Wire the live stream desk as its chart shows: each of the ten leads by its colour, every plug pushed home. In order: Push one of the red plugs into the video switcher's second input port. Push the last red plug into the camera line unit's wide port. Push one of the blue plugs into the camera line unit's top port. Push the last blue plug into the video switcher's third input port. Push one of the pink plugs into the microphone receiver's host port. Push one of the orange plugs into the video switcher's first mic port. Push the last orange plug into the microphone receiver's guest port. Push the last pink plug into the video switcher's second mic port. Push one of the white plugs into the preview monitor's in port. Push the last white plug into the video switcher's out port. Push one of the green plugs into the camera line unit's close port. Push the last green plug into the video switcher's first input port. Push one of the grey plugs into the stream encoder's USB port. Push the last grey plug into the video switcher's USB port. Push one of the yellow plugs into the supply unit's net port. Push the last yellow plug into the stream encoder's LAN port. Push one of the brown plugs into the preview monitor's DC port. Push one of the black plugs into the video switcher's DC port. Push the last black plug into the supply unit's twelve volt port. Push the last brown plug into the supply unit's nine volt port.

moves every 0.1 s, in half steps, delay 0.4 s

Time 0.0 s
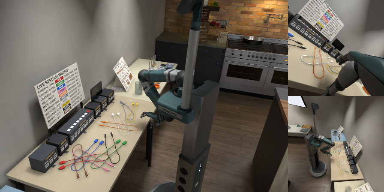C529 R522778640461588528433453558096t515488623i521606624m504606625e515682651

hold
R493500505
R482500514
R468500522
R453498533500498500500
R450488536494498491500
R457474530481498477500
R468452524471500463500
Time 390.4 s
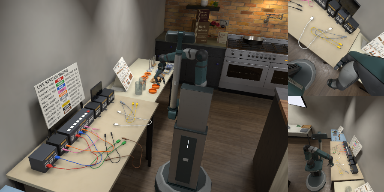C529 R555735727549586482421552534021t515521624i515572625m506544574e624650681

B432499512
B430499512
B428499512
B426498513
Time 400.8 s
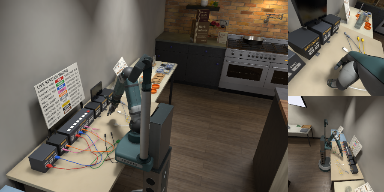C529 R446781671452586484530533589021t515521624i515572625m506544574e490658602

R577534575545530524500
R554532551532520516500
R529526525518510509500
R514514510
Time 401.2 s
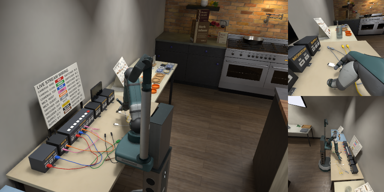C529 R464786692435569531553512584021t515521624i515572625m506544574e493666618

hold
hold
hold
R478512512500496498500
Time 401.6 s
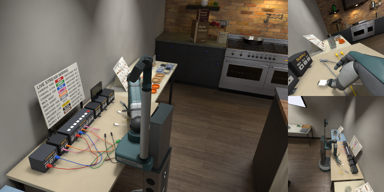C529 R474791704433551555564501577021t515521624i515572625m506544574e495681634

R454524525497490496500
R443536531497488496500
R444540529497488496500
R464536517
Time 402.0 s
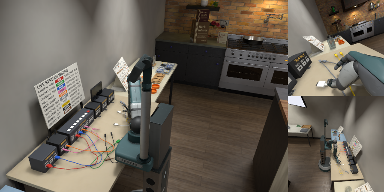C529 R475792705434550556564500577021t515521624i515572625m506544574e495682635

R485524507500496498500
R496512501
R500502500
hold
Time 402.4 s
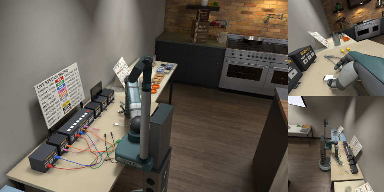C529 R464799710431552550558500581021t515521624i515572625m506544574e490689639

hold
Rt500505500i500496500
hold
Ri500496500
Rt500504500i500496500
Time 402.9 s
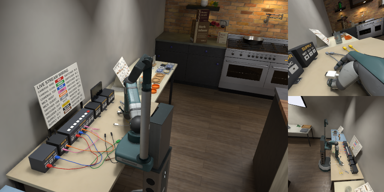C529 R462802711430553548557500582021t516521624i515572625m506544574e489692641

Ri499496500
Rt499503500i499496500
Rt500503500i500496500
Rt499503500i500495500
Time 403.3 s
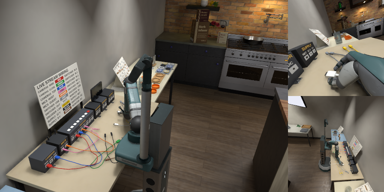C529 R462802711430553548557500582015t516526624i516569625m506543574e489692641

Rt500503500i501495500
Rt500499500i500499500
Rt501509497i502490497m500500498
Rt502520493i503481492m500500497
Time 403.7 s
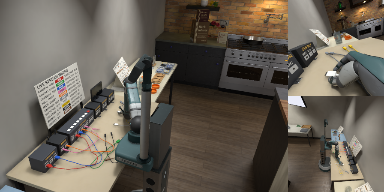C529 R462802711431553548557500582010t515529624i515564625m506543574e489692641

Rt502527490i504475489
Rt502519494i503482493m500500497
Rt501511497i500491497m500500497
Rt502510497m500500497
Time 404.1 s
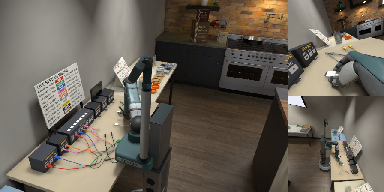C529 R462802711431553548557500582007t516530624i516562625m506544573e489692641

Rt503510497m500500497
Rm500500497
R500498500
R500486500m500500497
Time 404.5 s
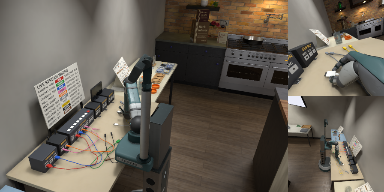C529 R462802711430553548557500582006t515531624i517562625m506544570e489692641

R500472500
R498450502m500500497
R494430503
R481410510500498500500
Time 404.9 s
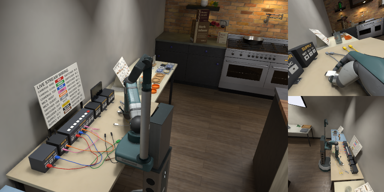C529 R462802711431553548557500582007t516531624i516562625m506544567e489692641

R467396518500496500500m500501499
R452396525500492500500
R443404531500492500500
R447430530500492500500t501513496i501487496
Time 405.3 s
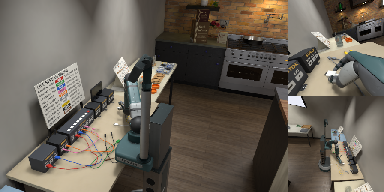C529 R461790712430553548557500582007t516531624i516562625m506544564e490683635

R457460522500494500500t501516495i502485495
R476484513t502519494i503482494
Rt501512497i502489497
Rt500510497i501490497
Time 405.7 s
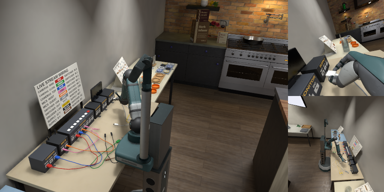C529 R451768718428553544552500585007t516531624i516562625m506545563e490671623

hold
R500500500
hold
hold
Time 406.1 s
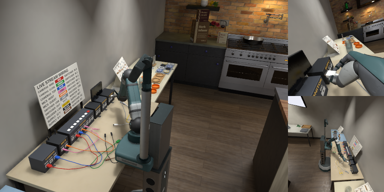C529 R447765720427553543550500586007t516532624i516562625m506545563e489670621

hold
B496500499
B484500498
B471500497
B467500498
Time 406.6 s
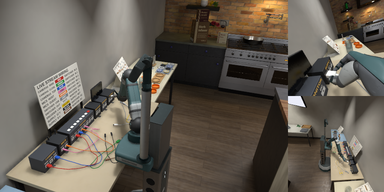C529 R447765720427553543550500586007t516531624i515562625m506545563e489670621

B476500499
R496502501500500500500
hold
hold
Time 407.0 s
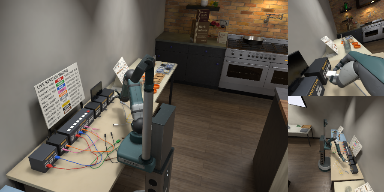C529 R454766718427553543551500586007t516531624i515562625m506545563e495670619

hold
hold
R498500500
hold
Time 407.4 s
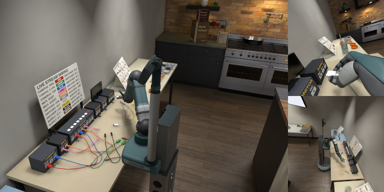C529 R459765715427553543551500586007t516531624i515562625m506545563e501670617

hold
hold
R496504501
R477518498500496498500
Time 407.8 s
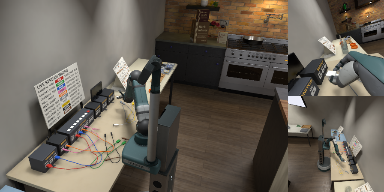C529 R459765715427553543551500586007t516531624i515562625m506545563e501670617

R455538496499490496500
R426562497501486494500
R410580496501482494500
R418586499499484496500t501511497i502488496
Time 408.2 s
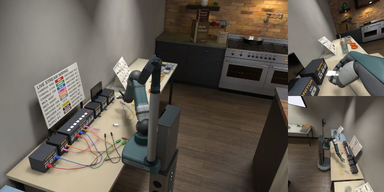C529 R459766716427553543551500586007t516531624i515562625m506545563e500670617

R441578501499490496500t501514496i502485495
R464560503500494498500t501517495i503483494
R480542504t502520493i504480492
R492522501t501518494i503482493
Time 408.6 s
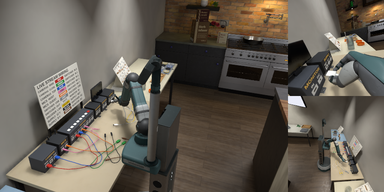C529 R445778715425556536542498591007t516531624i515562625m506545563e493679624

Rt501510497i501490496
Ri501490497
hold
R498500502500500500500
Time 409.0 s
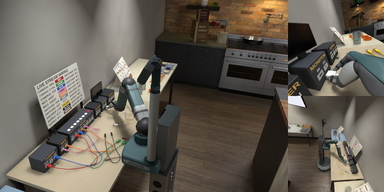C529 R436792715424557531537498593006t516532624i516562625m506545563e486690630

R487500507500498500500
R475500509498498500500
R475500509498498500500
R483500505500498500500
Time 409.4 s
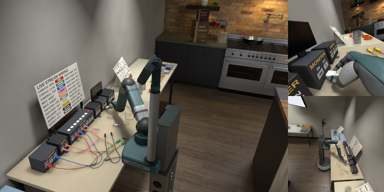C529 R436793715424557531537498593007t516531624i516562625m506545563e486690630

R489500504504498499500
R488500502506496499500
R490500502507496497500t502512496i501486495
R490500502508496499500t503515495i502483494
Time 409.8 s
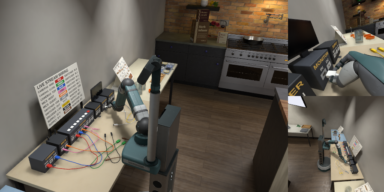C529 R432793717423557530536499593007t516531624i516562625m506545563e485692630

R491500504498500502500t504518494i503481493
R491500504485504505500t504520493i504479492
R490500502479506506500t504523492i504477491
R490498502481506506500t504524491i504476490
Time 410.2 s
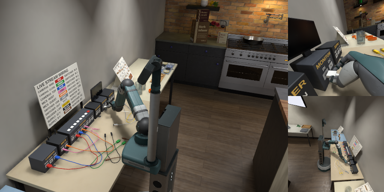C529 R430793717424557530534495594007t515532624i516562625m506545563e484693631

R488500502494502501500
R488502502507496497500
R487502505511494496500
R485504505512494498500
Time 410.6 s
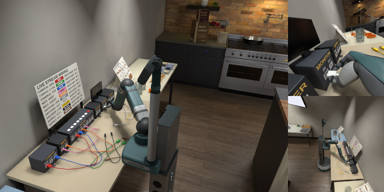C529 R430793717423557528536504593006t515532623i516562625m506545563e484692630

R480504504
R480504504
R484500503
R484502503502498500500
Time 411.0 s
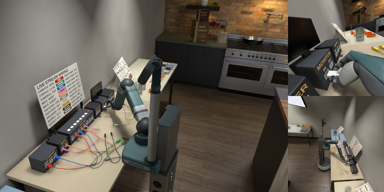C529 R429792717423558528536503593006t514533623i515562625m506545563e484692630

hold
hold
R494500501500500500500t502512496i502487496
R502498500t500499500i500499500
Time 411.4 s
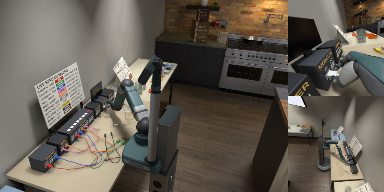C529 R428793718423557528534500594006t514533623i515562625m506545563e483693631

R502498500t500498500i500502500
Rt500496500i500504500
R500500500500500502500
R500500500t500497500
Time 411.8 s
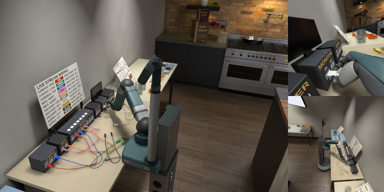C529 R428793718423557528534499594006t514533623i515563625m506545563e483693630

R506490499500500500500t500497500m500499503
R512478498500502500500t501497501i500501500m500499506
R517462495i500501500m500500507
R521450492500502500500i500501500m500500507
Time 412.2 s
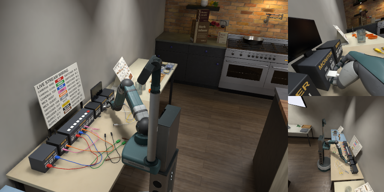C529 R428792717423557529534499594012t513529623i515567625m506545563e483693630

R534446496500504500500t501499500m500500505
R547450503500508502500t501499500m500499504
R568456516501514504500m500500502
R580464526503516506500m500500502
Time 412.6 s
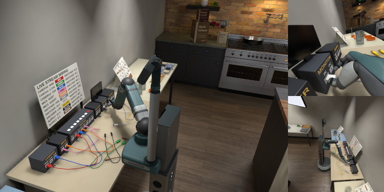C529 R431786717423557530536499593015t514526624i515568625m506544569e485689629

R572474525503514506500
R552484517501510504500
R528492509500506502500
hold
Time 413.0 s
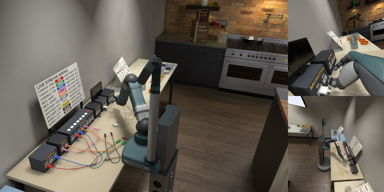C529 R444776719425555536543499590016t515525624i515569625m506543573e491680624

R502500502
hold
B499500501
B494500506
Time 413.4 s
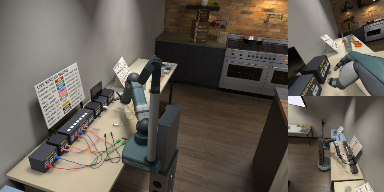C529 R453773722426552542549499587016t515525624i515569625m506543574e496678624

B485500517
B473499530
R502498498 B462499542
B453498551
R500498498 B446497560
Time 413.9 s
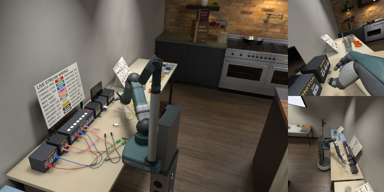C529 R452773721425553541548499588016t515525624i515569625m506543574e497678624

B440496567
B436496570
R500500500 B434496572
B434496572
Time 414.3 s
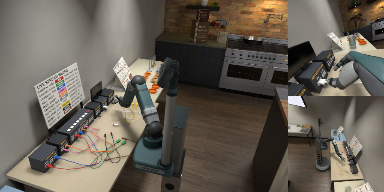C529 R447773702421553530535499594016t515525624i515569625m506543574e504678614

B436496570
B440496566
B445496560
B453497551
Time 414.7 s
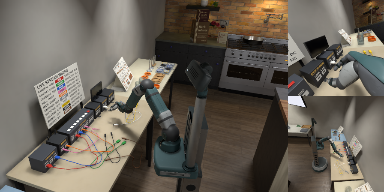C529 R445773673416552513514499599016t515525624i515569625m506543574e519678598

R498502500 B462498540
R498502502 B473499528
B484499517
R498502502
